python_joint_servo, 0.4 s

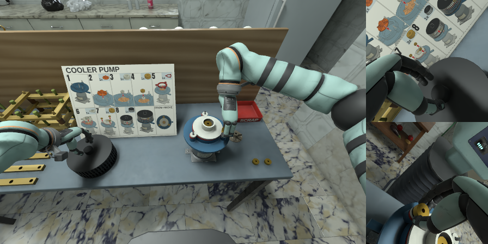R joints 83 50 -64 89 -111 137 20, 432 -151 179, 1 0 -100, -99 15 -1, 17, tips 13 25 104, 20 55 105, 5 53 105. L joints 12 69 -6 127 76 -81 56, 438 327 99, 0 -1 -100, -99 17 0, 36, tips 13 -15 105, 20 -63 106, 5 -63 105. Torso joints 230. Base. Head -2 41. Camera 151 -3 550, 65 -3 -76, -4 -100 1
right.servo_j([1.452, 0.868, -1.115, 1.561, -1.933, 2.393, 0.344])
right.gripper.move(0.017)
right.move_thumb(0.013, 0.025, 0.104)
right.move_index(0.020, 0.055, 0.105)
right.move_middle(0.005, 0.053, 0.105)
left.servo_j([0.205, 1.207, -0.101, 2.216, 1.322, -1.418, 0.979])
left.gripper.move(0.036)
left.move_thumb(0.013, -0.015, 0.105)
left.move_index(0.020, -0.063, 0.106)
left.move_middle(0.005, -0.063, 0.105)
torso.move(0.230)
base.move(0.000, 0.000, 0.000)
head.move(-0.041, 0.717)

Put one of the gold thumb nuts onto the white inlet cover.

right.servo_j([1.042, 0.901, -0.585, 1.768, -1.943, 2.045, 1.376])
right.gripper.move(0.001)
right.move_thumb(0.016, 0.042, 0.099)
right.move_index(0.019, 0.044, 0.102)
right.move_middle(0.005, 0.048, 0.103)
left.servo_j([0.204, 1.205, -0.104, 2.214, 1.318, -1.417, 0.977])
left.move_middle(0.005, -0.064, 0.105)
torso.move(0.231)
